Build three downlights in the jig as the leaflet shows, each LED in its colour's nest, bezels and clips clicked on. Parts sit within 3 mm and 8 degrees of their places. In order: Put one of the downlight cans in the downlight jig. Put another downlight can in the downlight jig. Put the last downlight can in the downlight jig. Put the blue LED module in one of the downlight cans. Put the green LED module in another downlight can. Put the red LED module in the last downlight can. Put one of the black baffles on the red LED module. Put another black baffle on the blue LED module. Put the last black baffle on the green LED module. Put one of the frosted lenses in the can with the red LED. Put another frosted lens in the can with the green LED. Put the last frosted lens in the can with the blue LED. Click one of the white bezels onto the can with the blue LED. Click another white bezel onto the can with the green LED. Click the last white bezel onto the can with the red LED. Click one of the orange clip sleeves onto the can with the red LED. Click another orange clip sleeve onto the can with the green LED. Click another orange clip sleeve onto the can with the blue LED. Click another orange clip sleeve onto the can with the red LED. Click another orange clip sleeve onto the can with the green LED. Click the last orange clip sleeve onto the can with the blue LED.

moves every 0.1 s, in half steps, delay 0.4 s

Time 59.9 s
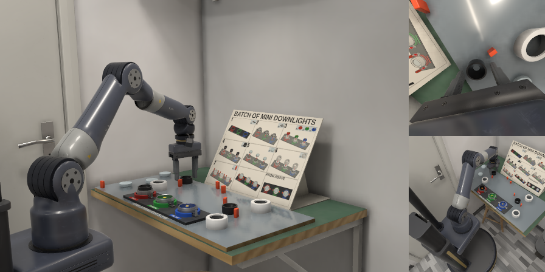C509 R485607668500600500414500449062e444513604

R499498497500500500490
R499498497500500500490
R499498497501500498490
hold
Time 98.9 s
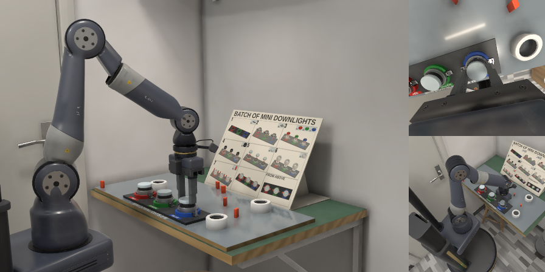C509 R490601575500600501560500420044e430487555

hold
hold
hold
R501488498
R502472496
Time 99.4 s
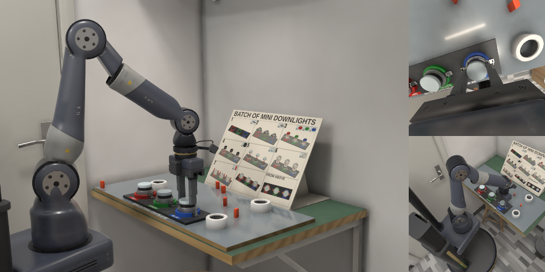C509 R490601575500600501560500420051e430487555

R514464483500500500518
R533468461
R551482441
R562494429
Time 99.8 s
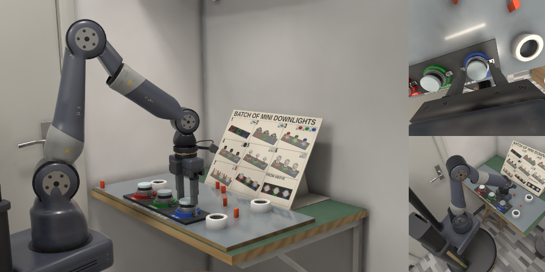C509 R490599575500600500560500420057e428486554

R565504424
R559516430
R545528447
R525536471
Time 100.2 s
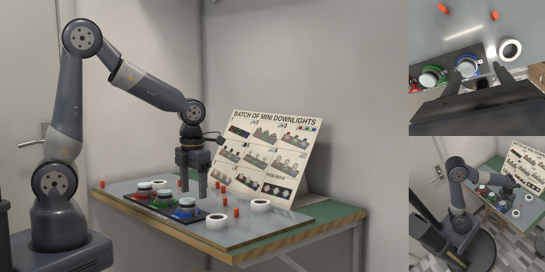C509 R499594565500600501560501420075e432487552

R509530489
hold
R500502500
hold
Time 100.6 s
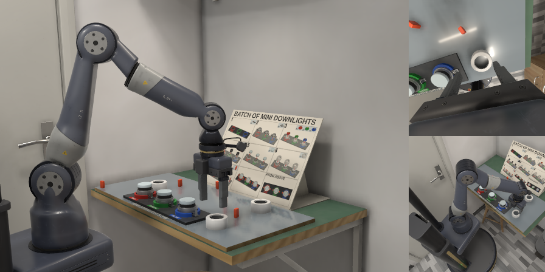C509 R510598552500600501560501420075e442491549

hold
R498514499
R498530499
R500534500
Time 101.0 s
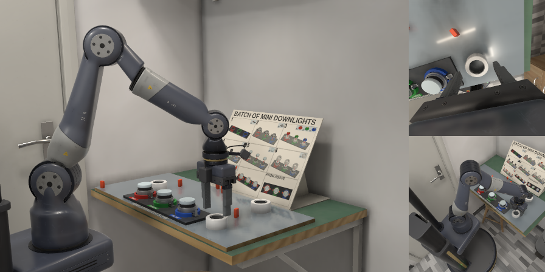C509 R511601552500600500560500420075e444491549

R500528500
R500516500
hold
hold
R498500499500500500460
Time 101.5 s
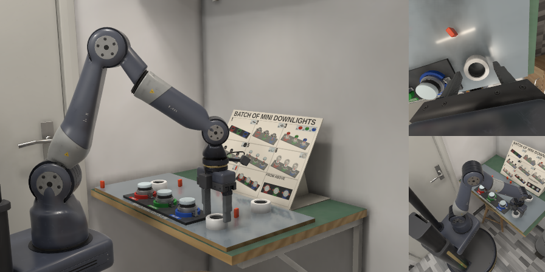C509 R511607552500600500560500420075e447493549

R498500499500500500460
R500498500500500500460
R499498502500500500460
R499500502500500500490
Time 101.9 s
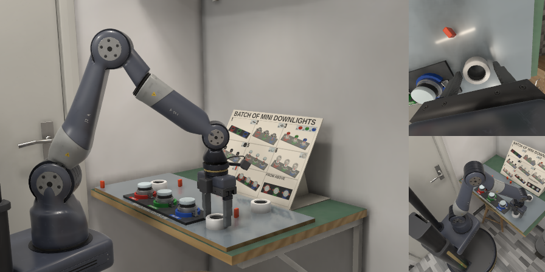C509 R511608552500600500560500420073e448493549

R498500499500500500490
R498500499500500500490
hold
R500498500
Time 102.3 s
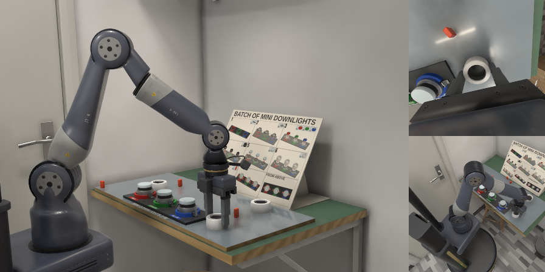C509 R511608552500600500560500420058e448493549

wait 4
R496472503
R489442512
R468426537
R445428563
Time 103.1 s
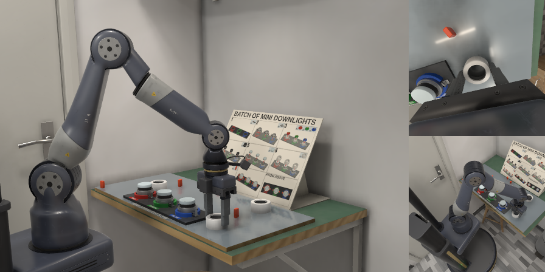C509 R511608552500600500560500420058e448493549

R428450581
R423474585
R436496570
R459508546
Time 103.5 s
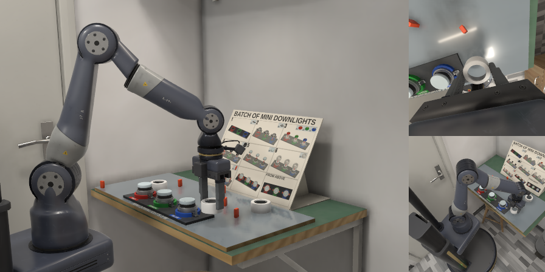C509 R504594559500600500560500420058e435488551

R478510522
hold
R500500500500500500500
hold
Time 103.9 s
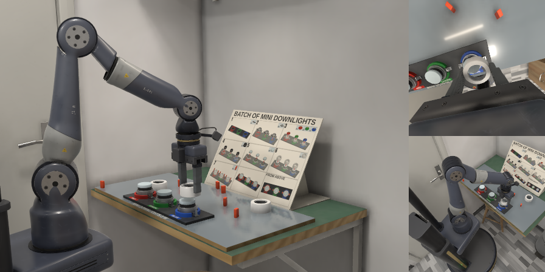C509 R491592574500600500560500420058e425485553

hold
R500508500
R500516500
R500522500
R500524500
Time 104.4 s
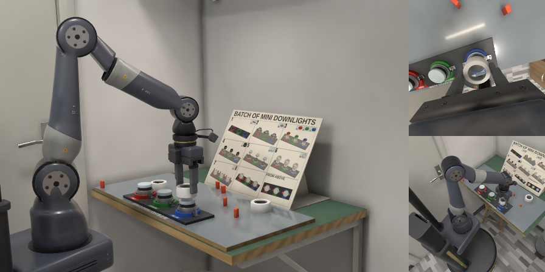C509 R490593574500600500560500420058e425485553

R500524500
R500520500
R501518498
R501516498
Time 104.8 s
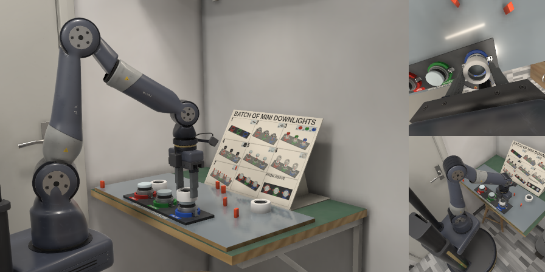C509 R490597575500600500560500420058e427486554

R500514500
R498514499
R498518499
R498522499
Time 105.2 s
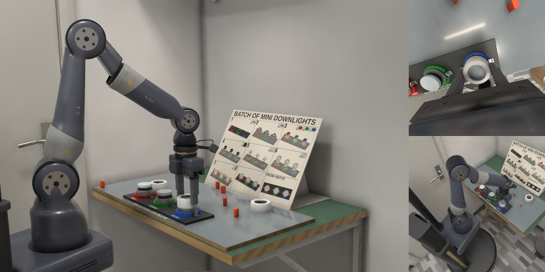C509 R490601574500600500560500420058e430487555

hold
hold
R498526499
R498530499
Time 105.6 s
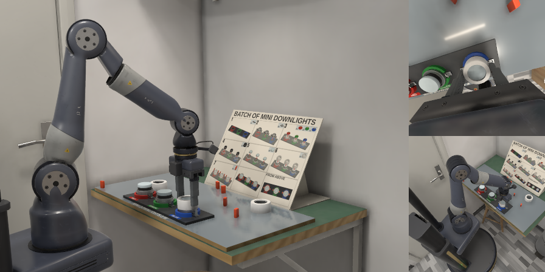C509 R490601575501600500560500420058e431487555

hold
hold
hold
R498512499
R498502499499500502512
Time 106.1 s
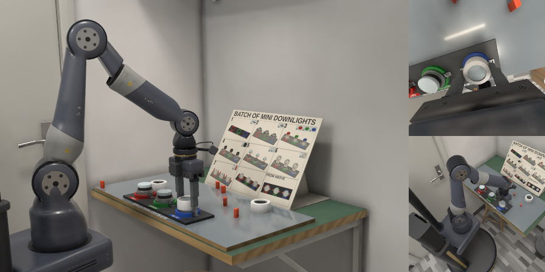C509 R490602575501600500560500420058e431487555

R498500499
hold
hold
R500494500
R500478500
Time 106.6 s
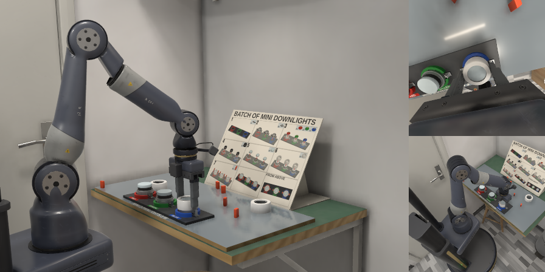C509 R490603574500600500560500420067e431487555

R504460500500500500505
R521456503
R545462506
R574480511
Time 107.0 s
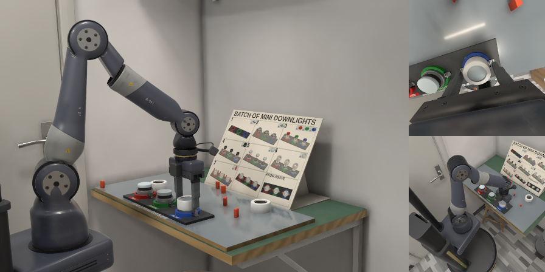C509 R490601575500600500560500420070e430487555

R597492515
R608500516
R609500514
R606502515
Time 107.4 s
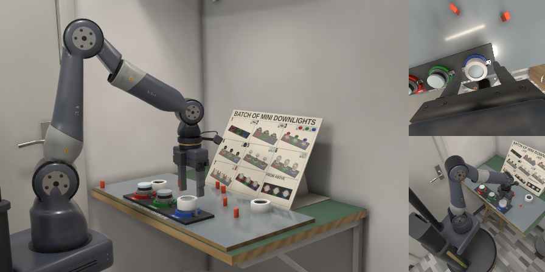C509 R497593576500600500560500420075e433487555

R606506515
R605516517
R591526514
R561534509
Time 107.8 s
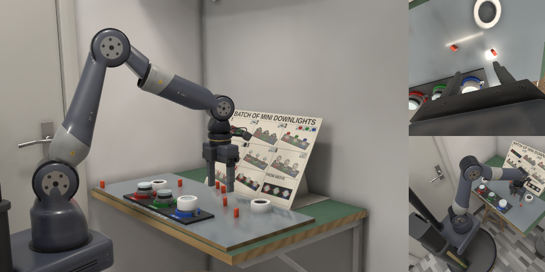C509 R520593579499600500560500420075e451496560

R530534503
R511520501
hold
hold
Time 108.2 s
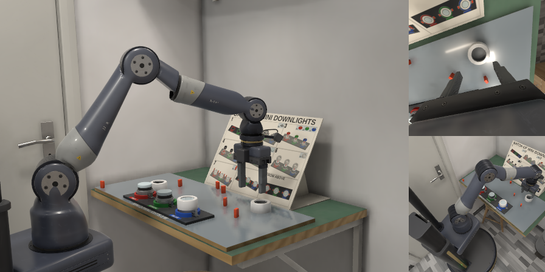C509 R541597582499600500560500420075e467508563

hold
hold
hold
R496498500
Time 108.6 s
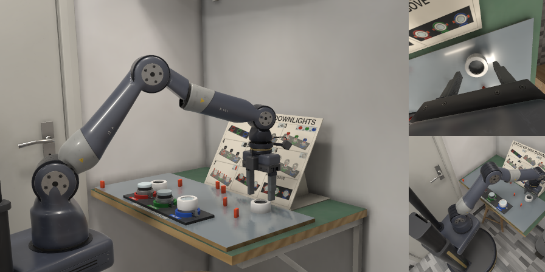C509 R543601583500600500560500420075e468509563

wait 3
R498516499
R498530499
R498534499
R498526499
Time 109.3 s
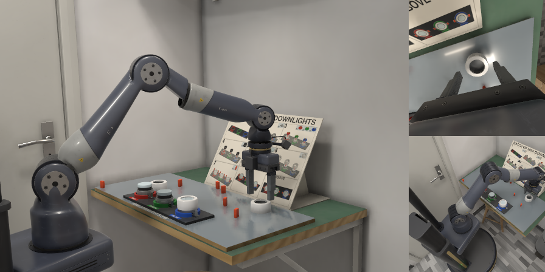C509 R543601583500600500560500420075e468509563

R498516499
hold
hold
R498498499500500500460
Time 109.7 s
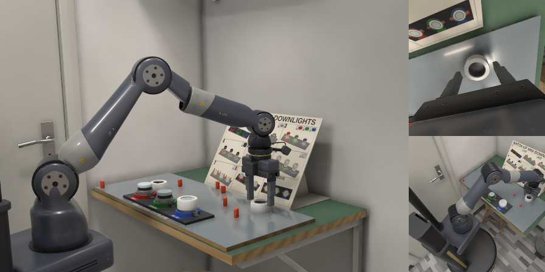C509 R543606583500600500560500420075e470511564

R498498499500500500460
R498498499500500500460
R498498499500500500460
R500498500500500500490
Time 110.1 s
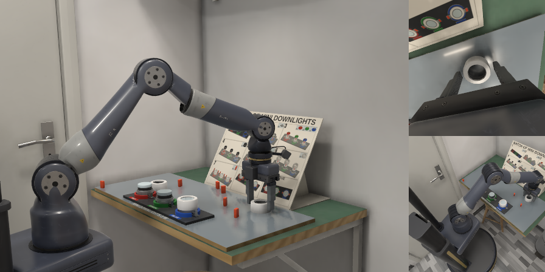C509 R543608583500600500560500420074e470511564

R500498500501500498490
R498500499501500498490
hold
hold
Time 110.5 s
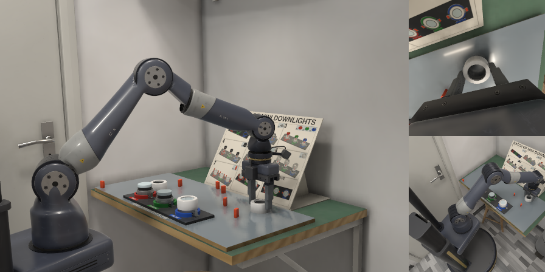C509 R543608583500600500560500420058e470511564

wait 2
R496476500
R487452502
R463436509
R435436514
R412444518
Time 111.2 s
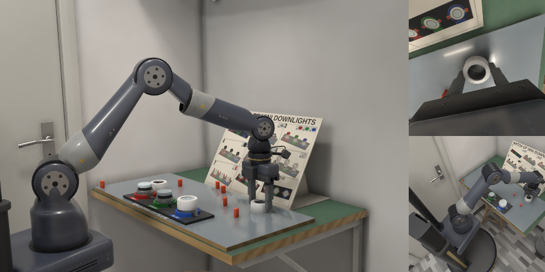C509 R543608583500600500560500420058e469510564

R397462521
R392480522
R391488524
R391494524
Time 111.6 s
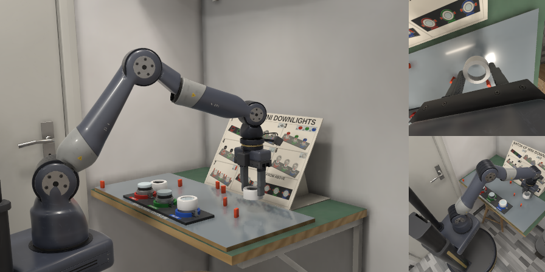C509 R533595585501600500560500420058e457500563

R389498523
R392500522
R389498523
R394498522
